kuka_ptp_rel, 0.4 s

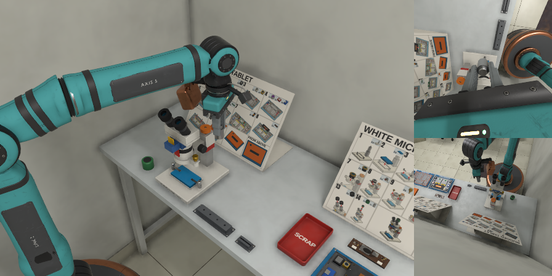R joints 12 -7 96 0 90 -128, 582 -106 300, 0 0 -100, -90 -44 0, 25. Base. Camera 28 -745 934, 49 61 -62, 77 -64 -3

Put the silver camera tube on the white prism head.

PTP_REL {A1 -8.29, A2 -1.87, A3 0.96, A4 -0.06, A5 0.85, A6 8.29}
GRIP(20.2)
